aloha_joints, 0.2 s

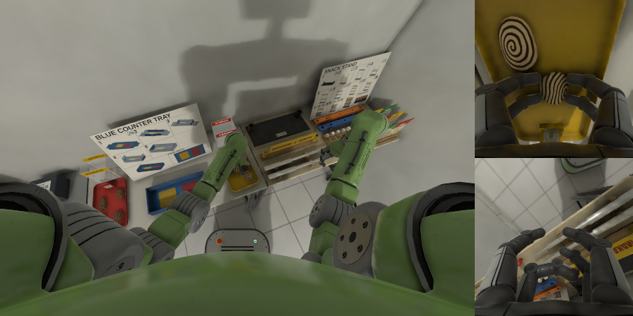R joints 30 -22 80 48 50 -134 -55, 429 -400 160, 0 0 -100, 26 97 0, 26, tips 18 -21 146, 18 22 146, -18 17 145, -18 22 97. L joints -26 -2 41 50 34 -107 -10, 466 5 2, 0 0 -100, -33 94 0, 35, tips 18 25 131, 18 -26 131, -18 -26 131, -18 26 131. Torso joints 772. Base. Head 0 62. Camera 97 -1 819, 47 0 -88, 0 -100 0
[-0.462, -0.042, 0.713, 0.864, 0.590, -1.860, -0.176, 0.28, 0.018, 0.025, 0.131, 0.018, -0.026, 0.131, -0.018, -0.026, 0.131, -0.018, 0.026, 0.131, 0.528, -0.386, 1.400, 0.834, 0.876, -2.346, -0.961, 0.21, 0.018, -0.021, 0.146, 0.018, 0.022, 0.146, -0.018, 0.017, 0.145, -0.018, 0.022, 0.097, 0.772, 0.000, 0.000, 0.000, 0.001, 1.079]

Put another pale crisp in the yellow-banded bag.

[-0.462, -0.039, 0.709, 0.862, 0.587, -1.855, -0.179, 0.23, 0.018, 0.024, 0.131, 0.018, -0.021, 0.131, -0.018, -0.021, 0.131, -0.018, 0.021, 0.131, 0.528, -0.386, 1.400, 0.833, 0.876, -2.346, -0.961, 0.21, 0.018, -0.020, 0.146, 0.018, 0.021, 0.147, -0.017, 0.016, 0.144, -0.018, 0.022, 0.097, 0.772, 0.000, 0.000, 0.000, 0.002, 1.079]
